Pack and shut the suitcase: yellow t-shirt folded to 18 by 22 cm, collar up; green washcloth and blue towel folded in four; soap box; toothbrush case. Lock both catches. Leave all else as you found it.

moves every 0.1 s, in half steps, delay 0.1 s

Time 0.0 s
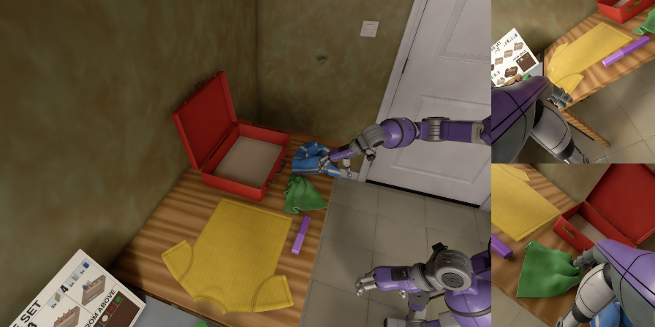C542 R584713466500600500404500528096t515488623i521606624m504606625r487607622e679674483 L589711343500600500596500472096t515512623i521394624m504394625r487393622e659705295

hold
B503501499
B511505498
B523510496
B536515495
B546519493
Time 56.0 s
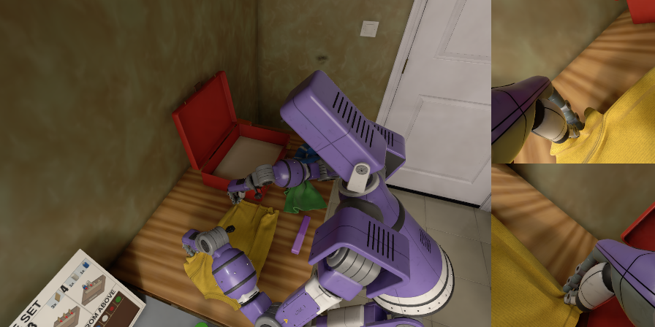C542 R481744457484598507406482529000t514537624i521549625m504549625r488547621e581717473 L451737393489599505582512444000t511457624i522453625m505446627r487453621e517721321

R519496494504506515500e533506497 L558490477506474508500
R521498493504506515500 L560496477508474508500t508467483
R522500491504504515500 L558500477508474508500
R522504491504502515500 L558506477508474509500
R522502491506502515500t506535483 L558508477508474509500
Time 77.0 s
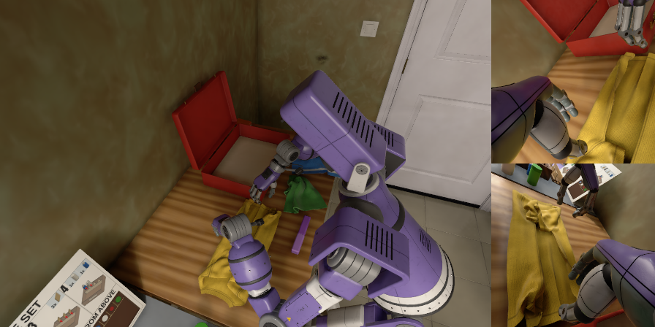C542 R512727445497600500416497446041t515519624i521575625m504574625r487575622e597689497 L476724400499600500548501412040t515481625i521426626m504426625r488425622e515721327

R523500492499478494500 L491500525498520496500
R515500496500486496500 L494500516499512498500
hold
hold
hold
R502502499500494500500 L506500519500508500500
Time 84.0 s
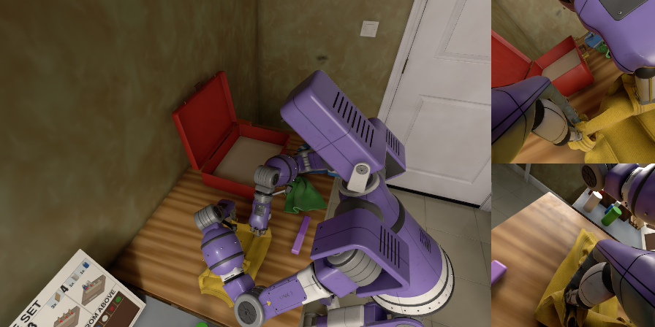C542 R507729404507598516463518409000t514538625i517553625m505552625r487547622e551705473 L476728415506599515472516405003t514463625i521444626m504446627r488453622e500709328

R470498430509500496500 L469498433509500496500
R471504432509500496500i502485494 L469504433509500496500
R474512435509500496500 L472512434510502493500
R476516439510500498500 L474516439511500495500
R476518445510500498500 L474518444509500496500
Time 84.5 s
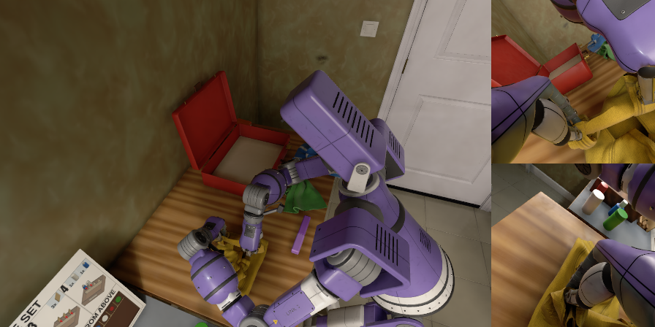C542 R500730387511596525464528411000t514538625i518553626m505552625r487547622e537704456 L468729399510596525473526407002t514462625i521444626m504446627r488453622e503709316

R478518449510500498500 L478520449507500497500
R481520451507500497500 L480520454507500497500
R484522457506500498500 L482522458507500497500
R483522461506500498500e480490463 L483522460507500497500
R484522463506498498500e476480469 L486524462506500498500
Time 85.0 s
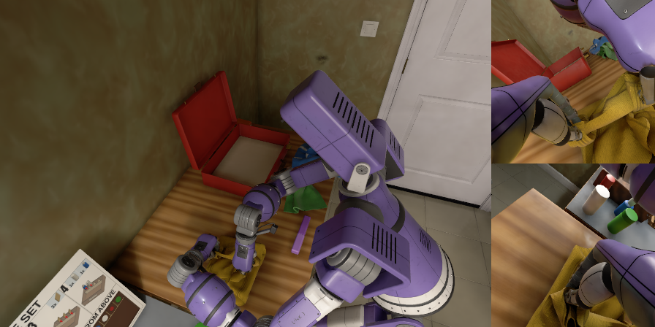C542 R495736374514593533465536413000t514538625i518553626m505552625r487547622e530702443 L463735386513594532474534410002t514462625i521444626m504446627r488453622e506709310

R486520467506500499500e476476474 L488522466506500498500
R493514479504500500500e485484485 L491514480
hold
hold
hold
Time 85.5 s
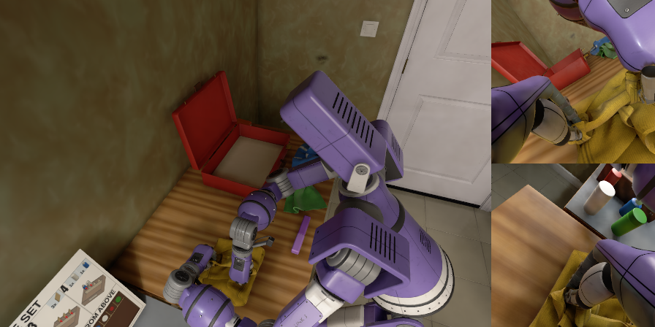C542 R494738371514592536466538414000t514538625i518553626m505552625r487547622e526699439 L462738383513593534474536411002t514462625i521444626m504446627r488453622e507710308

hold
R495502489504500498500 L494502492504500498500
R492504477507500497500e484478472 L491506484509500496500
R492506471509500496500e477470466 L489510479511500495500
R492508475511500495500e479472466 L489512479509500496500
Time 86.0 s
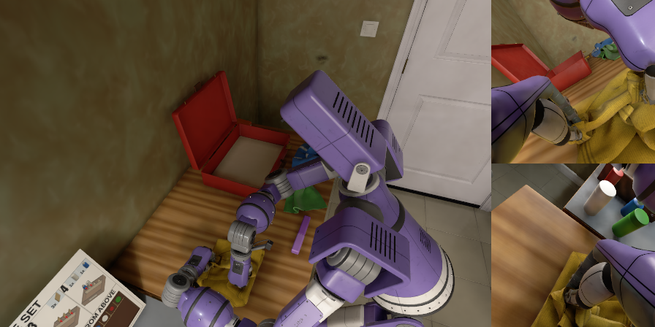C542 R492739367516591539466542416000t514538625i518553626m505552625r487547622e524695434 L460738380515591538475541412002t514462625i521444626m504446627r488453622e507709308

R493512479511500495500e483478461 L489516481507500497500
R494512481511500495500e486480462 L491516484506500498500
R497510488e492488477 L495512489
hold
hold
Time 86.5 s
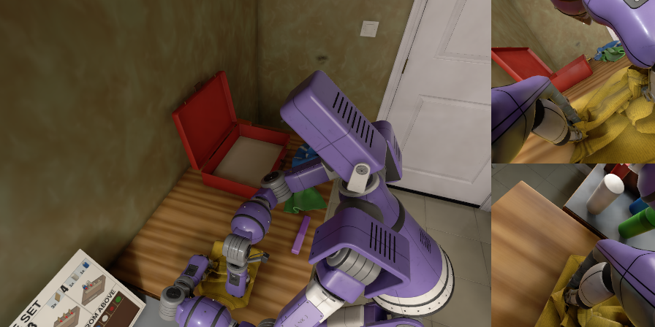C542 R491741364519587546468549419000t514538625i518553626m505552625r487547622e521691428 L459741377517589542476545414002t514462625i521444626m504446627r488453622e508710309

R500500500
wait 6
Rt503520492i502490496m500498498r500505500 Lt503480492i499511495m500506496r499496501
Rt502500498i503507500m499512500r499514501 Lt502500498i500495499m500491499r499482502
Rt501481500i502520501m499521501r498526501 Lt501519500i500482500m500483500r499473501
Rt500475500i501521500m500524500r500524500 Lt501525500i500479499m501479499r500475499
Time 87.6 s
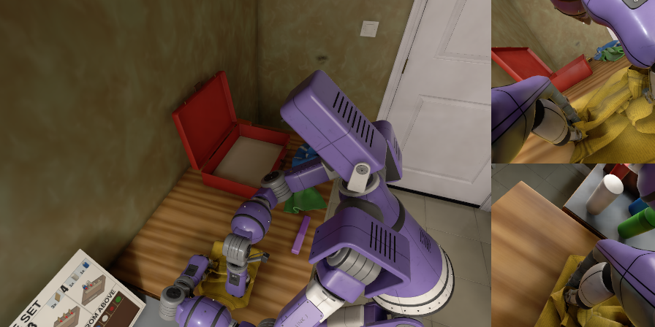C542 R491741364519587545468549419004t515539624i521556626m504558625r487556623e521692428 L459741377517589542475545414007t514462624i521440626m503441626r487442624e508710309

Rt500477500i500519499m500517500r502515499 Lt501524500i500481499m501483499r501485498
Rt500490499i500511499r502510499 Lt500510499i500492499r501492498
Ri500505500
Lr500498500
hold
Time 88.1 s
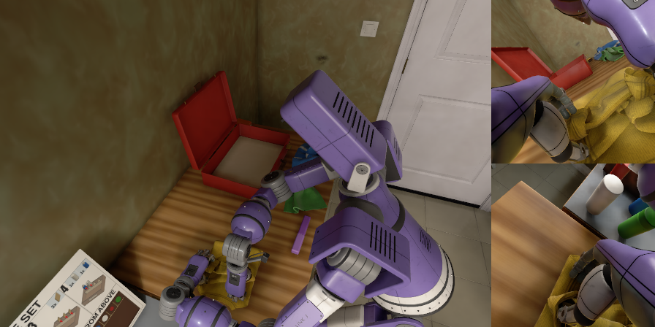C542 R491741364519587545468549419050t515514624i521579625m504580625r488579622e521692428 L459741377517589542475545414051t515486624i521420625m504421625r487420621e508710309

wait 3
R499496498496500502500 L497496499496500502500
R500488496492498506500e497494519 L497488497489500505500
R501478497484498509500e493486535 L497480497483500507500
R501472502480500509500e494480546 L498474496482500508500
R501464508477500508500e496476556 L497466497478500509500
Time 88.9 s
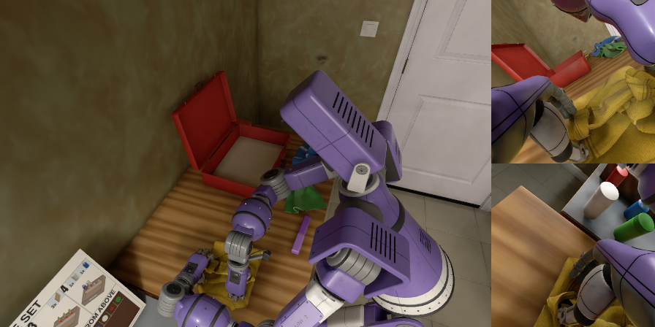C542 R491738363514592537466540415050t515514624i521579626m504580625r488580622e520689434 L458738376513594533474535410051t515486624i521420625m505420625r487420622e506707307

R503456512475500508500e498474562 L497460497476500510500
R505452517475500508500e505482567 L498458501478500509500
R507452527475500508500e515494570 L497458503480500509500
R513458551477500508500 L501460513481500506500
R520460583480500509500 L501462523483500505500
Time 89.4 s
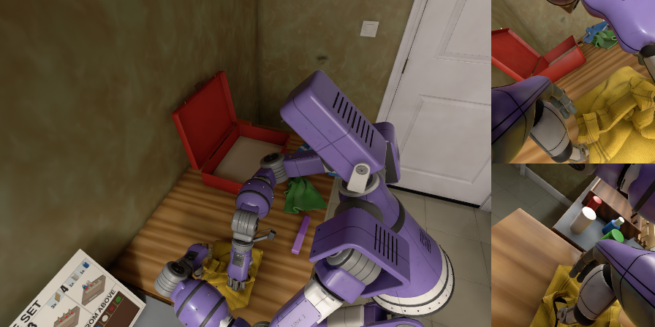C542 R492727367507598518464520409050t515514624i521579626m504580625r488580622e523686452 L457729375506599516472517405051t515486624i521420625m505420625r487420622e501701306

R527472599482500508500 L506470530487500506500
R530484600485500504500 L507478532489500505500
R528496590490500502500 L509488527491500504500
R523500584494500501500 L508492523493500503500
R520502576494500501500 L507496521494500502500
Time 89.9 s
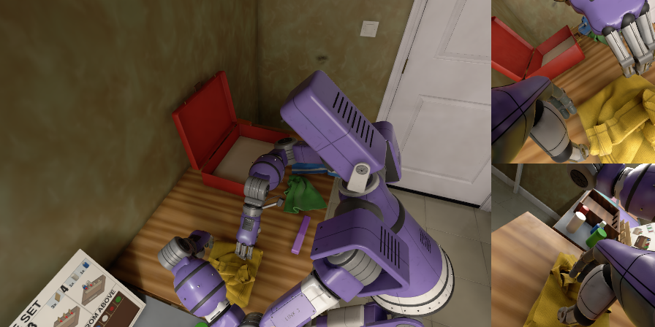C542 R499722392501600504464504407050t515514624i521579626m504580625r488580622e540688477 L458723382501600504472504404051t515486624i521420625m505420625r487420622e497699310

R518504568496500500500 L509496520496502502500
R519506559496500502500e555488546 L509498520496502502500
R517506556496500502500 L507498517496500502500
R511504541 L506500513
L502502506498500501500
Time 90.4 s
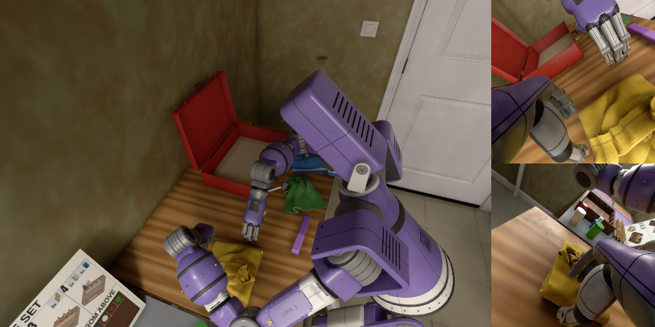C542 R503723407500600500463500407050t515514624i521579626m504580625r488580622e554686489 L460722387500600500471500404051t515486624i521420625m505420625r487420622e496699314

L500500500
R499502498
hold
hold
R496500486t500504501i500496500m500496500r500496500 L505504507t500496500i500503500m499504500r500504500
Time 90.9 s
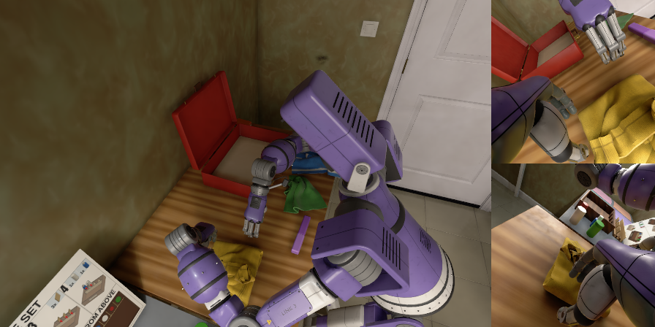C542 R503723407500600500464500407050t515514624i521579626m504580625r488580622e554686489 L460722387500600500471500404051t515486624i521420625m505420625r487420622e495699314

R491502473t500505501i500495500m500495500r500495500 L509508511t500495500i500505500m499505500r500505500
R488506462t500505500i500494500m500495500r500495500 L515514515t500495500m500505500r500505500
R487508460t500505500i500494500m500495500r500494500 L515516515t500496500i500504500m500505500r500505500
R486512458t500505500i500494500m500495500r500494500 L515518515t500497500i500504500m500505500r500505500
R486516456i500494500m500495500r500494500 L513520514t500497500i500504500m500505500r500505500
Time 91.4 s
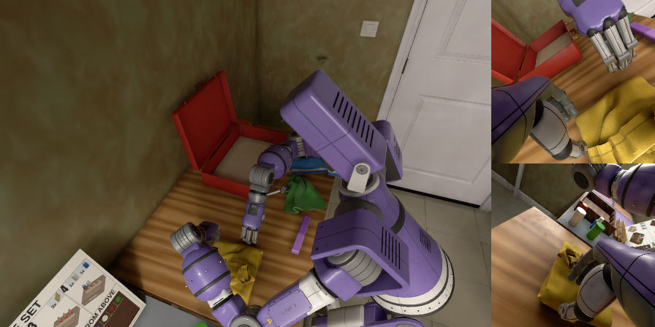C542 R501725399500600500463500407035t515521625i521570626m504572625r488571622e547689483 L464726390500600500471500404038t515480624i521427625m504428625r487428622e497701315

R486522456t500505500i500494500m500495500r500494500 L512526512t500497500i500504500m500505500r500505500
R488524457498502501500t500505500i500494500m500495500r500494500 L511528510t500496500i500504500m500505500r500505500
R490526461t500505500i500494500m500495500r500494500 L507530506500498500500i500504500m500505500r500505500
R489530464t500505500i500494500m500495500r500494500 L506530504t500496500i500504500m500505500r500505500
R489532470500500500500t499505500i500494500m500495500r500494500 L504530500t500496500i500504500m500505500r500505500
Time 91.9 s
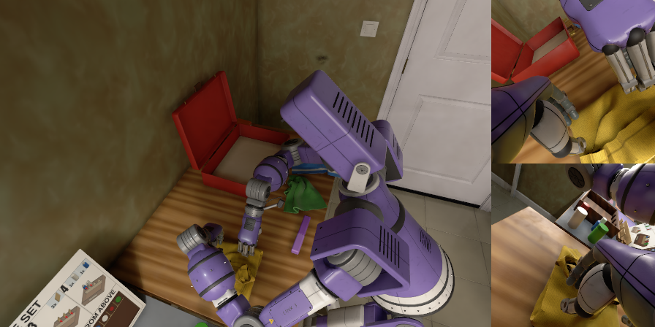C542 R497731388500600500463500407019t516528625i521561626m504564625r488562622e542694474 L466733393500600500472500404026t515475624i521433625m504436625r487435622e499704315

R492534477t499505500i500495500m500495500r500495500 L503528501t500496500i500504500m500505500r500505500
R494532481t500506500m500495500 L500528500t500496500i500504500m500505500r500505500
R496528485t500506500m500495500 L501524502t500496500i500504500m500505500r500505500
R498518490t501506498i500495498m500498499r500494500 L502514499t500496500i500504500m500503500r500503500
Rt500502500i500500499m500498500r500499500 Lt500496500i500504500
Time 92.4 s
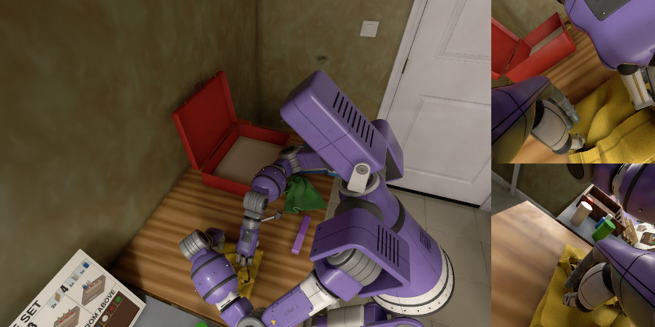C542 R496739383500600500463500407004t515537624i521555625m504557625r488556622e541698470 L466739393500600500472500404013t515469624i521439625m504443625r487443622e501706315

Ri500501500 L500500500t500496500i500504500
Lt500496500i500503500
Lt499496500
R498500496 L498502496t500496499i500502499m500502499
R494502487 L494504487t500499500i500501500m500501500
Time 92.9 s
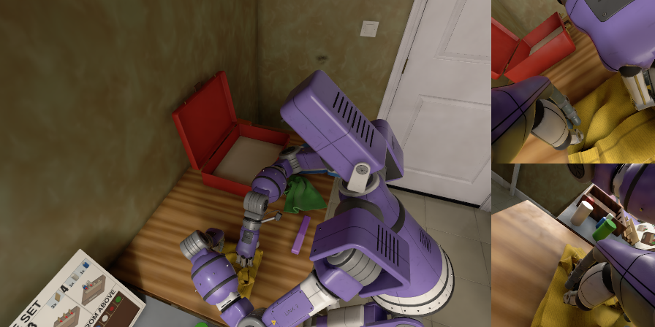C542 R496739383500600500463500407004t515537625i521556625m504556625r488556622e541698469 L466739392500600500472500404003t515463624i521444625m504444625r487443622e501706315

R491504478 L491504480t500497499i500501500m500501500
R487504471 L489504474500502500500t501492498i500504499m500502499
R486502467 L487502471t500500501i501500500m500499500
R484498463 L485500465
R483494461 L485496461i500498501
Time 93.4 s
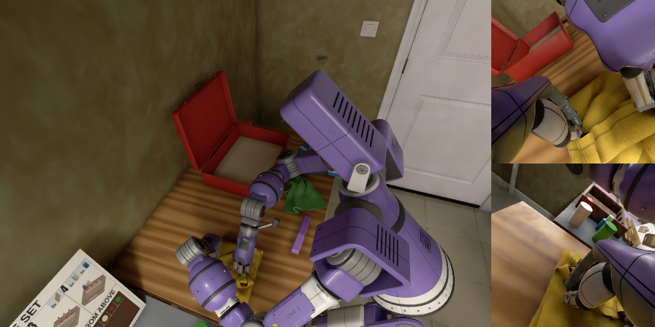C542 R493740376500600500463500407004t515537625i521556625m504556625r488556622e536699463 L463740386500600500471500404002t515461624i521445625m504444625r487443622e502705311

R483494460e472494466 L484494459
R483496461 L485494461
R487498464 L487496464
R488500468 L488500468
R490502472 L491500473
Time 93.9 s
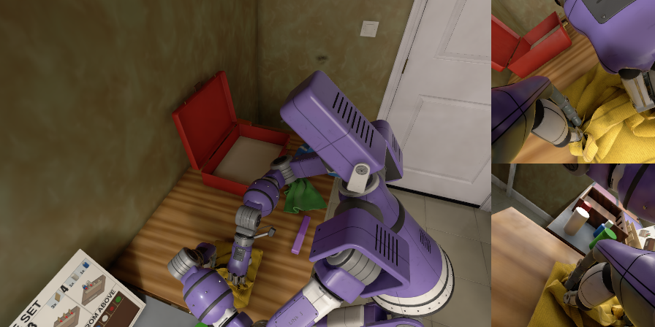C542 R489739365500600500463500407004t515537625i521556625m504556625r488556622e531698454 L460739376500600500471500404004t515463625i521444625m504444625r487443622e502703306

R491502480 L491500480
R495500489 L495500489
hold
hold
hold
hold
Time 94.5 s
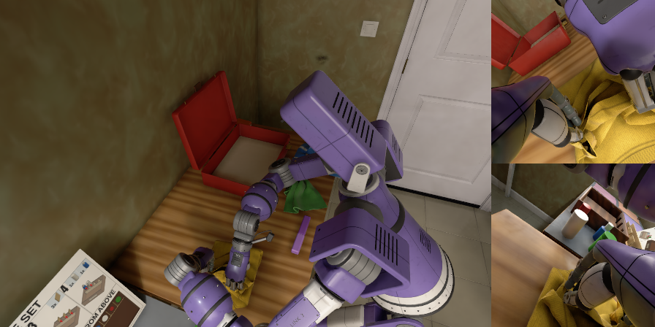C542 R488739363500600500463500407004t515537625i521556625m504556625r488556622e529698451 L459739374500600500471500404004t515463625i521444625m504444625r487443622e503702304

R498506494 L499504494
R496510486 L497508488
R495514478 L495514483
R495516474 L494518481
R495520474 L495520478
R494520476 L494520481
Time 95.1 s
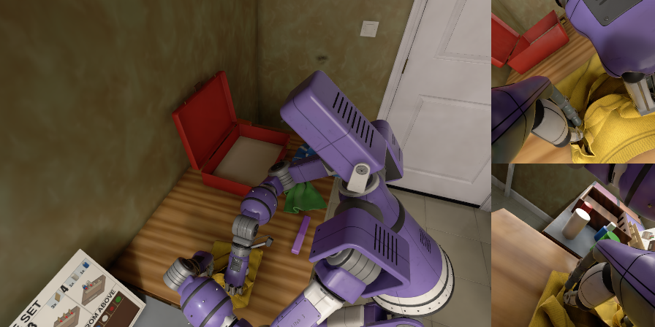C542 R487742358500600500463500407004t515537625i521556625m504556625r488556622e529699446 L458742369500600500471500404004t515463625i521444625m504444625r487443622e504703302

R496518480 L496520485
R497516484 L497518488
R500510489 L497510493
hold
Rt500501499
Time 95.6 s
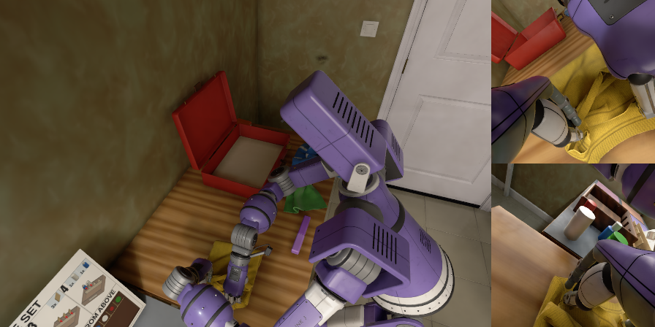C542 R486746355500600500463500407004t515537624i521556625m504556625r488556622e529701443 L457745367500600500471500404004t515463625i521444625m504444625r487443622e505703302

hold
Lm500500501
hold
R498490501
R497478503
R496468506
R497468508
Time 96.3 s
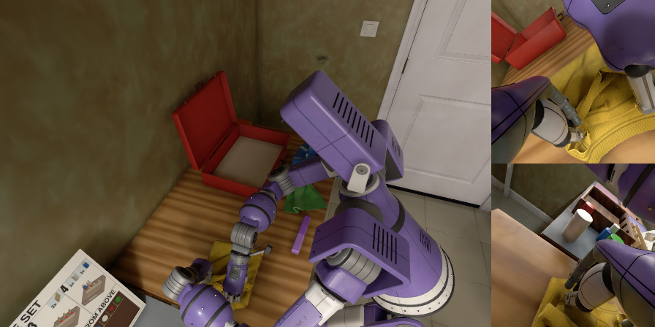C542 R486741355500600500463500407004t515538624i521556625m504556625r488556622e528699444 L457745367500600500471500404004t515463625i521444625m504444625r487443622e505703302

R499470509 Lm500499500
R498472512501498502500
R501478517
R502482521
R504486529
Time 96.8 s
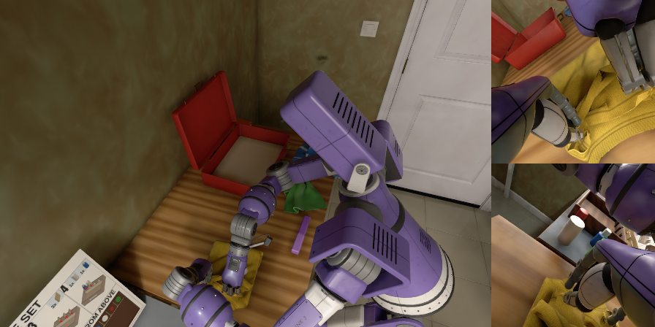C542 R486735359499600500464500407004t515538624i521556625m504556625r488556622e527697447 L457745367500600500471500404004t515463625i521444625m504444625r487443622e505703302

R504486540
R507490547e512490543 Li501500500
R510494548e515490546
R511504550
R511514552
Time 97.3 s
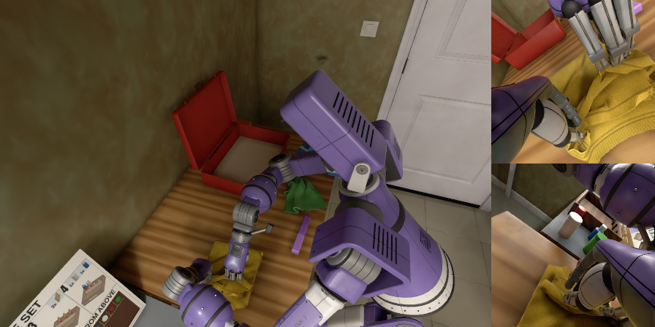C542 R488734372499600500464500407004t515538624i521556625m504556625r488556622e531695458 L457745367500600500471500404004t515463625i522444625m504444625r487443622e505703302

R510526544
R506534524 Li499500500
R497534499
R492528482
R486514467
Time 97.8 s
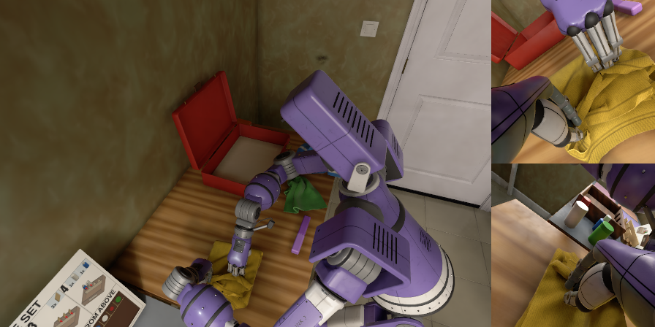C542 R488741374499600500464500407004t515538624i521556625m504556625r488556622e534698460 L457745367500600500471500404004t515463625i521444625m504444625r487443622e505703302

R484506459
R484502457 Lm501500501
R485504461 Li500500499
R485506465
R488508468
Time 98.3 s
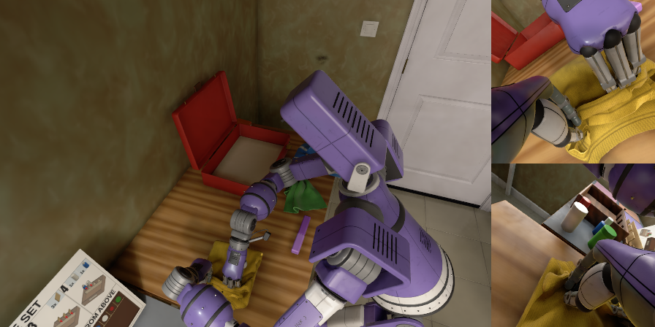C542 R485742364500600500464500407004t515538624i521556625m504556625r488556622e530699451 L457745367500600500471500404004t515463625i521444625m505444626r487443622e505703302

R489510470
R492510471 Li500500501m499499501
R492512475t500500501
R492514477 Lm499499500
R493510483
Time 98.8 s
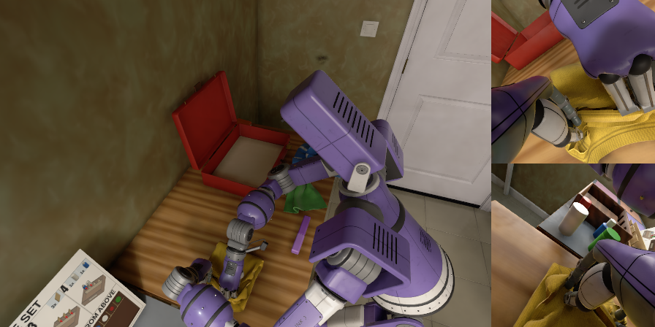C542 R482745358499600500464500407004t515537625i521556625m504556625r488556622e528699443 L457745367500600500471500404004t515463625i521444625m504444626r487443622e505703302

hold
R499502498
Rt500501499
Li500499500m500498501
R500484500t500495499i500507500m500506500r500506500 L500484500499498498500t500506500i500493500m500492501r500494500
R500460500499502498500t500488499i500514500m500512500r500511499 L497460499t500512500i500485500m500485500r500492499
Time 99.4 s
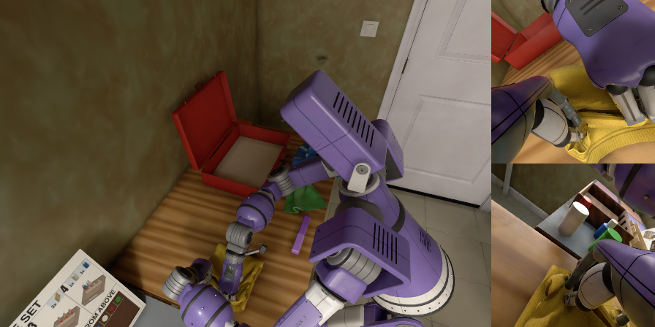C542 R482744356499600500464500407006t515536624i521557625m504557625r488557622e528699443 L457745367500600500471500404006t515464625i521443625m504442625r487442622e505703302

R501444502t500481499i500520499m500516500r500516500 L496446502t500516500i500481500m500481499r500486500
R504446505t500486500i500514500m500513500r500512500e486474513 L497448503502500499500t500513500i500487500
R509450522t500493500i500506500r500508500 L498450512i500495500m500495500r500491500
R518450542t500499501 L499450522r500495500
R531456567 L499454538
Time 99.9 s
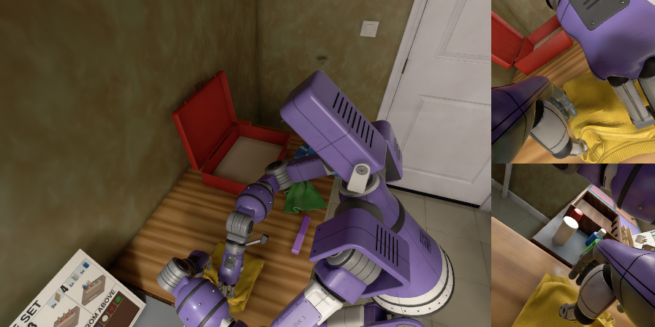C542 R484731361500600500463500407041t515519624i521575625m504574625r488574622e526694448 L457731369501600500472501404040t515480625i521425625m504425625r487426621e501699302

R541462589i500499500 L501460548m500501500
R544474597 L502470549
R546486596 L502478545
R544498588 L501486539
R543500586 L502490536
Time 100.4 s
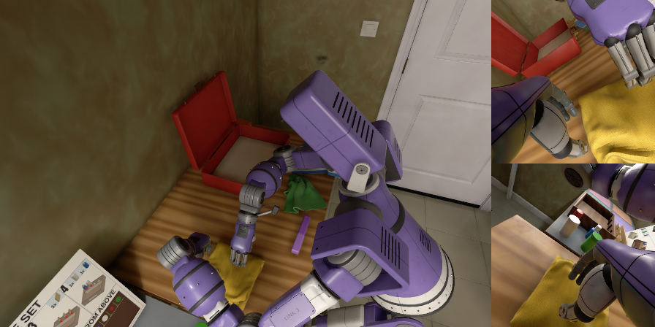C542 R495725384499600500463500407040t515519625i521574625m504574625r488575622e537693470 L457724380501600500472500404040t515481625i521426625m504425625r487425622e496698310

R542502582e561486572 L502492534
R541502576 L504494531
R536500569 L502496525
R534500564 L503498523
R532502558 L502498521
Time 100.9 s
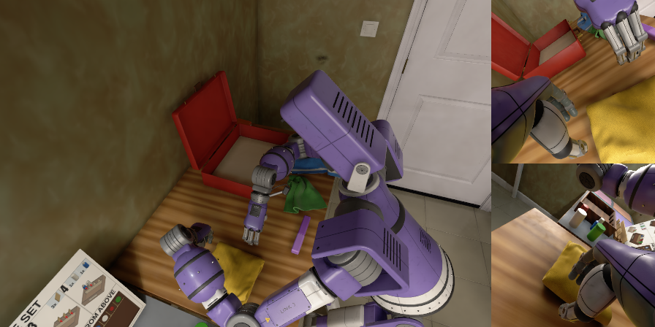C542 R505725403500600500463500407040t515519625i521574625m504574625r488575622e553690486 L457722388501600500472500404040t515481625i521426625m504425625r487425622e494698316

R529502553 L502498519
R521500539 L501500513
R509500516
L500500500
hold
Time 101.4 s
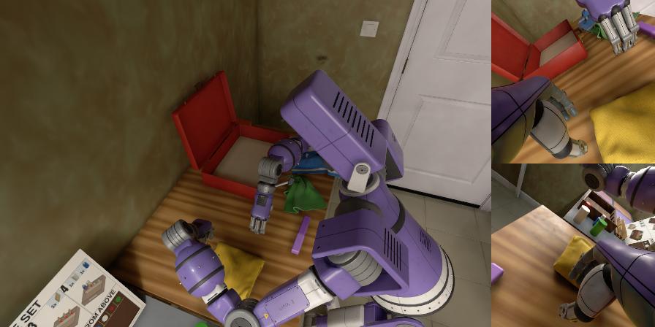C542 R509725410500600500463500407040t515519625i521574625m504574625r488575622e561688491 L458722391501600500472501404040t515481625i521426625m504425625r487425622e494698318

hold
R494502485498500501500 L514504512498500501500
R485504461494498502500 L530508524494502502500
R480508443493498503500 L545514535493502503500
R478514438493498503500 L550520541491502504500
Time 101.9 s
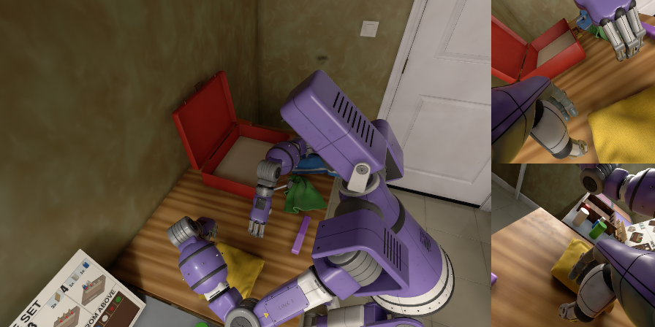C542 R506726404499600497464497407040t515519625i521574625m504574625r488575622e556691487 L463724395499600497471497404040t515481625i521426625m504425625r487425622e494700319

R478522440491496504500 L550530541489504505500
R478528444489496505500 L546536537489504505500
R484536457489498505500 L538542527491504504500
R490542472491498504500 L527548517491502504500
R496546486493498503500 L515552509494502502500
